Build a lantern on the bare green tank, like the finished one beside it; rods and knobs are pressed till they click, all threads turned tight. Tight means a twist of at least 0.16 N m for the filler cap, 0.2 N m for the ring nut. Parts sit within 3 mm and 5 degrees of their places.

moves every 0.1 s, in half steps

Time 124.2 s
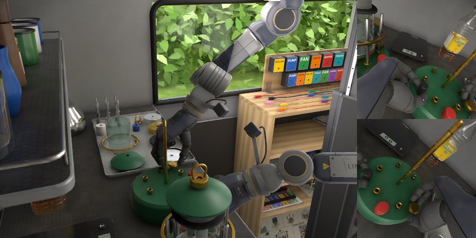C523 R497603427500600501409500459024t515528624i524567625m505567625r490543556l478542551e525572512 L505606397442555560572501569009t520471624i518439624m506456573r490460564l479461558e627571358

R499500502501396498500t500498500m501500500r500500503
R499500502501398498500r500499503l501498505e487464567
R497502503499404497500r500497504l500499503
R497502503499408497500m500501500r500497504
R497502501498410499500l500500502
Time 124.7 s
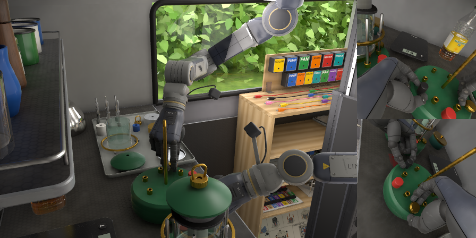C523 R496603428499600502480501402026t515527624i524567625m506568625r490539562l478540555e521563527 L505606397442555560572501569009t520471624i518439623m506456573r490460564l479461558e627571358

R496502500498410499500r500500502
R496502498499418497500
R499500497499432497500i499500500r500501501l500500501
R501500498498456499500r500501501
R500500500500482500500i500501500r500501501
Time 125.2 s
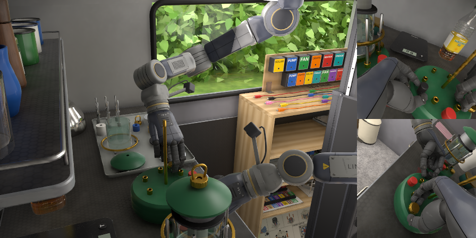C523 R496603428500600500539500408026t515527624i523567625m506568625r490540564l478540557e515558520 L505606397442555560572501569009t520471624i518439623m506456573r490460564l479461558e627571358

R499500502500496500500r500500501l501500501
hold
Rr500500502l501499502
Rt500504500i500496500m500496500
R500502500500504500500
R500502500500506500500t500501500i500498500m500499500
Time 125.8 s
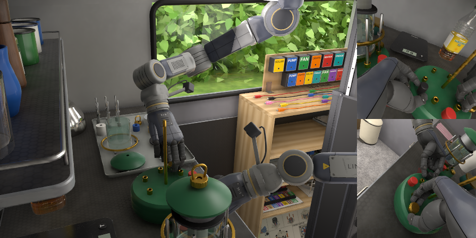C523 R496603428500600500538500408021t515529624i524565625m506565625r490540566l479539559e515558519 L505606397442555560572501569009t520471624i518439623m506456573r490460564l479461558e627571358

R499500502500506500500t501505499i499499500m500499500r500500499
R499500502500520500500t501511497i499496499m500496498r500500497l500500498e502498514
R500502500500540500500t502516495i499493498m500493497
R502502501500562500500m500493497r500500497l501500497e523524531
R502502501500580500500t502515496i499492498m500493498r500500497e536544523
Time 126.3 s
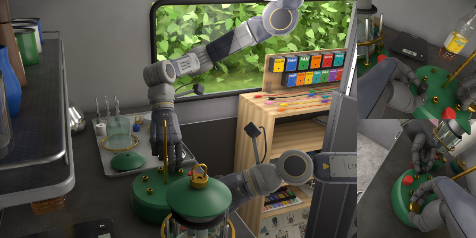C523 R496603428500600501508500400017t514532623i524564625m506565624r490540563l479539557e518560525 L505606397442555560572501569009t520471624i518439623m506456573r490460564l479461558e627571358

R501502498502590501500t502514496m500492498r500500497l501501498
R501500498502592501500r500500497l500500498
R500502500499594502500r500500497l500500498
R501502498499598502500
R500502500500602500500t503513496i499494498m499494497r500501497l500501498
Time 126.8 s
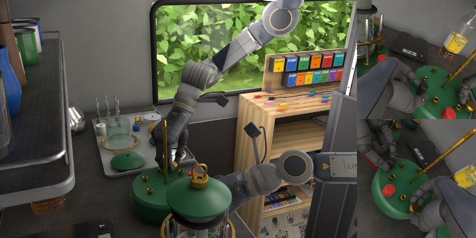C523 R497603427500600500428500431017t513532624i524563625m507564625r490540559l479539554e526572521 L505606397442555560572501569009t520471624i518439624m506456573r490460564l479461558e627571358

R498504499501604498500t505512497i499496499m499494498l500501498e503520418
R498502499503604499500t504510497m499495498
R498500499502604501500r499501499l500501499e489490400
R498502499502598501500l500501499
R498500499502580501500t502511497r500502499e497484420
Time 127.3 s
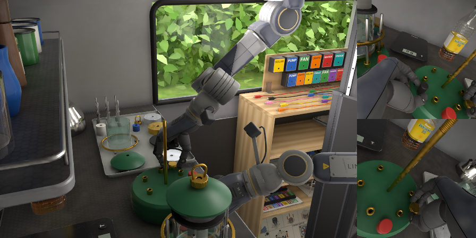C523 R496604427500600499402500520017t515531624i524563625m506564625r490541557l478541552e526573498 L505606397442555560572501569009t520471624i518439623m506456573r490460564l479461558e627571358

R500500500503556499500t503514496i499495498m500495498
R500500500503528499500i499494498m500494498
Rt503514496
R499500502500502500500t503515495i499492498m500492497
hold
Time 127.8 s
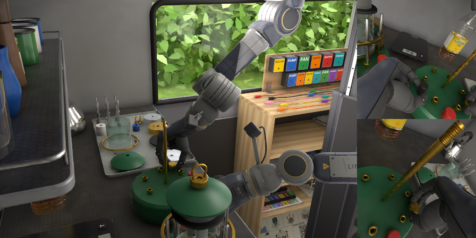C523 R496604427500600500411499545017t515532624i524564625m506564625r490543556l478541551e526572490 L505606397442555560572501569009t520471624i518439624m506456573r490460564l479461558e627571358

hold
R499500502501498498500t502510497i499495498m500495498
R499500502501492498500t500502500i500499500m500499500
R499498502500474500500t500499500i500501500m500501500
R499496502500454500500t500498500i500502500m500502500
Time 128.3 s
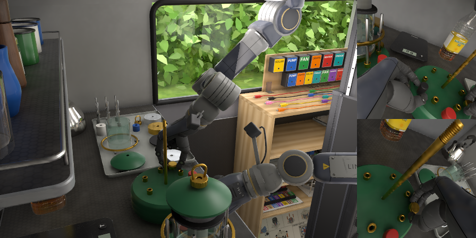C523 R496603427500600501409500540018t515531624i524564625m506564625r490543556l478541551e526572493 L505606397442555560572501569009t520471624i518439623m506456573r490460564l479461558e627571358

R499496502500428500500t500498500i500503500m500503500e492504569
R499500502500406500500
R500502504501398498500i500501500m500501500e501500599
R501500503499396497500
R499500502499396497500t500498500r500498503l501498502e497480584
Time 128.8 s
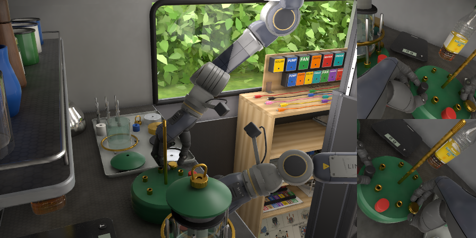C523 R497603428500600501412501453024t515528624i524567625m506567625r490543556l478541551e525572516 L505606397442555560572501569009t520471624i518439624m506456573r490460564l479461558e627571358

R497500501498396499500r500498506l500498505
R497502501498402499500i499501500
R497502501499408497500m501502501r500500504l500500503
R497502501501410498500r500500502l501500502
R496502500499410497500r500500502
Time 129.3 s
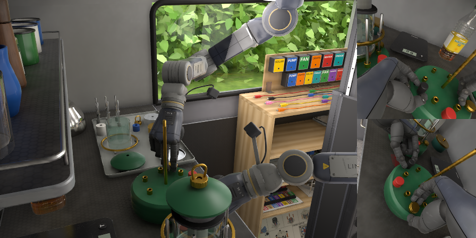C523 R496603428500600501476501403026t515527624i524568625m506568625r490541562l478540556e520562527 L505606397442555560572501569009t520471624i518439624m506456573r490460564l479461558e627571358

R496504498499416497500l500500501
R498502499498430499500t500499500r500500502l500500502
R500500500498450499500e482482472
R500500500500476500500
R500500500i501501500
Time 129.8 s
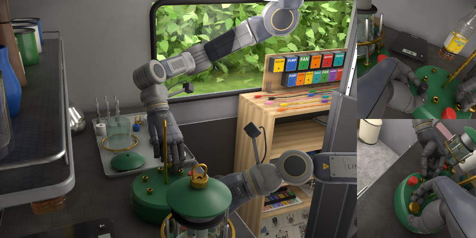C523 R496604428500600500539500408026t515526624i523567625m507568626r491541565l479539559e515557519 L505606397442555560572501569009t520471624i518439623m506456573r490460564l479461558e627571358

hold
R500500500500500500500i501501501
Rt500505500i500497500m500495499r500499501l500500501
R500502500500504500500i500496500
R500502500500506500500t501504499i499498499m500497499l501500500
R499500502500506500500t501508498i499497499m499496499r499500498l500500498
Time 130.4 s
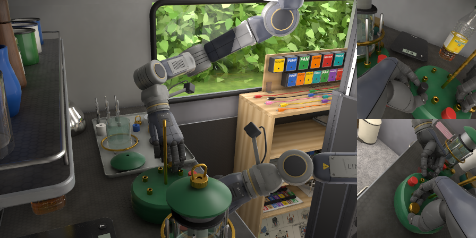C523 R496604428500600500537500407020t515529624i524565625m507565625r491540566l479539560e515557520 L505606397442555560572501569009t520471624i518439623m506456573r490460564l479461558e627571358

R499500502500514500500t502513496i499495498m499494497r500500497l501500497
R499500502500536500500r500500497
R500502500500558500500t501512497i499494499m500493498r500500497l501500497
R502502501500576500500i499494499m500493498r500500497e534538527
R502500501500588500500r500500497l500500498
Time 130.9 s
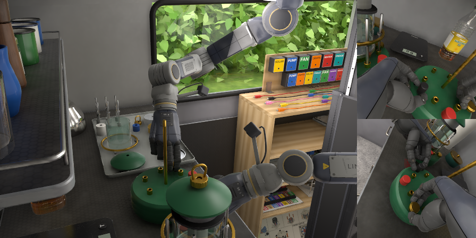C523 R496604428500600501496501400018t515531624i524564625m506564625r490540561l479539555e520563526 L505606397442555560572501569009t520471624i518439624m506456573r490460564l479461558e627571358

R500500500500594500500t501513496i499493498m500492497r500500497l500500498
R500502500502594501500l500500498
R501502498502598501500r500501498l500501498
R500502500501602503500l500501498
R497504503502604501500r499501498
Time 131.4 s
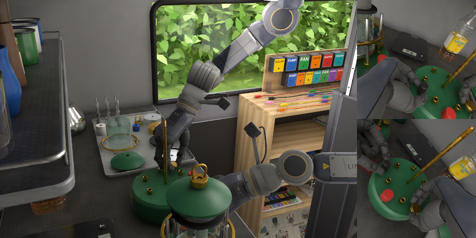C523 R497603427500600500418500443017t513532624i523562624m508565625r491540558l479540552e527573518 L505606397442555560572501569009t520471624i518439624m506456573r490460564l479461558e627571358

R494504504501604498500
R497502503502604501500e489492405
R499502502502600501500i499495499m499491497r500502499l500501499e486480406
R499502502502584501500t500511497i499496499
R501502503500562500500t500510497i499497499m499492497
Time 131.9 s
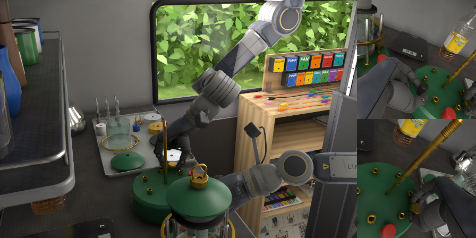C523 R496604427500600500405500532017t516532624i524563625m506565625r490542556l478541551e526573494 L505606397442555560572501569009t520471624i518439623m506456573r490460564l479461558e627571358

R500502504500534500500t499509497m500493497r500501500
Rt499511497m500492497
Rt499512496i499495498m500491496
Rt499514496i499495499
R499500502500500500500
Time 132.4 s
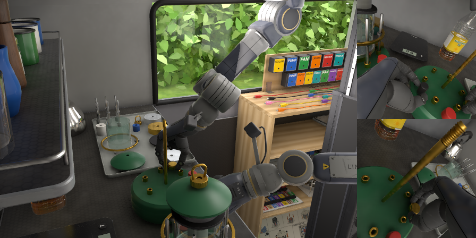C523 R496604427499600500411499546017t516531624i523563625m506564625r490543556l478541551e527572490 L505606397442555560572501569009t520471624i518439624m506456573r490460564l479461558e627571358

hold
hold
hold
R499500502500500500500
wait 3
Rt499512496
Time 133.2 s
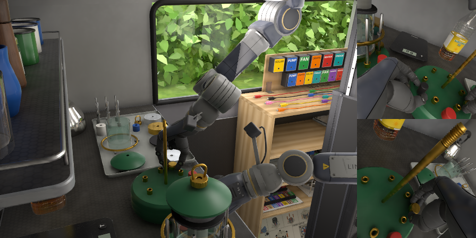C523 R496604427499600501412499547017t515531624i523563625m506565625r490543556l478541551e527572489 L505606397442555560572501569009t520471624i518439624m506456573r490460564l479461558e627571358

R501502503501494498500t499506498i500498499m500496498
R500502504501488498500t500499500i500501500m500501500
R500498504499472497500t500498500i500502500m500502500
R500496504499450497500t500498500i500503500m500503500
R500498504501424498500e495508573
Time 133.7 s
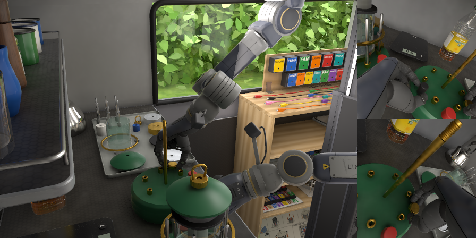C523 R496603427500600501404500527022t516529624i524565625m506567625r490543556l478541551e527573495 L505606397442555560572501569009t520471624i518439624m506456573r490460564l479461558e627571358

R501500503500406500500m500501500
R499500502498398499500e502502597
R499500502499394497500
R499500502501394498500t499499500r500499502l500499501e497480584
R500500500498396499500t499498500i500501500l500499503
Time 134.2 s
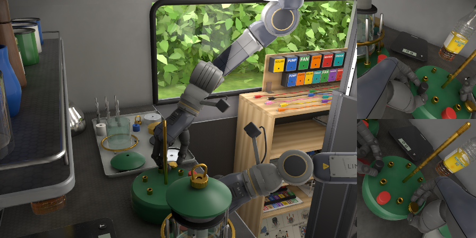C523 R496603428500600502417501445023t516529624i524566625m506567625r490543556l478541551e526572519 L505606397442555560572501569009t520471624i518439624m506456573r490460564l479461558e627571358

R500500500496402498500
R497502501498408499500r500500502l500500503
R497502501501410498500
R496504500501410498500r500500502l501499503
R496502498498416499500r500500502
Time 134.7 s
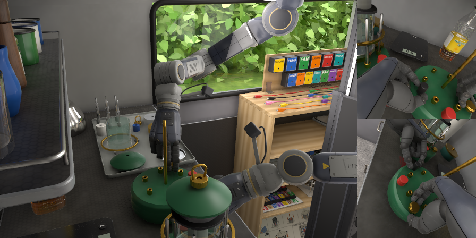C523 R496604428500600502502502400026t515527624i524567625m506568625r490542560l478540555e519562525 L505606397442555560572501569009t520471624i518439624m506456573r490460564l479461558e627571358

R498500499496428498500l501499503e476476467
R502500501498448499500t500499501i500501501r500500502
R502500501500476500500r500500502l500500502
hold
Rr500500502
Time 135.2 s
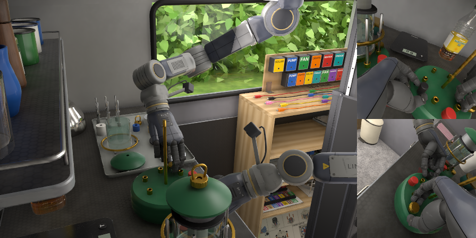C523 R496604428500600500539501408027t515526625i523567626m506568625r490542564l478539559e516558519 L505606397442555560572501569009t520471624i518439624m506456573r490460564l479461558e627571358

Rr500499501
Rt500502500i500499500r500499503l501500501
R500502500500504500500t501507498i500497499m500498499r500499501l501500500
R500502500500506500500t501512497i500494499m500495499r500500498l500500498
R500500500500506500500t502517495i499491498m500492498l500500497
R500500500500516500500t501514496r500500497
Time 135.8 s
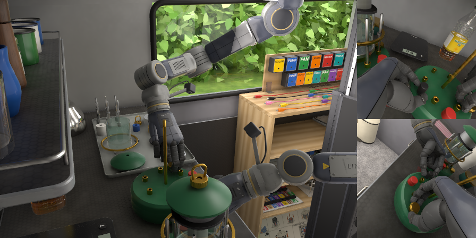C523 R496604428500600501534501406017t515532623i524564625m506565625r490541563l479539557e516559520 L505606397442555560572501569009t520471624i518439623m506456573r490460564l479461558e627571358

R500500500500536500500t501514496m500494498r500500497l501501498
R500500500500556500500i499493498l501501498
R500502500500574500500t502515496i499492498m499493498r500500497l501501498e520514533
R500502500500586500500l500500498
R500500500500588500500r500501497l500500498
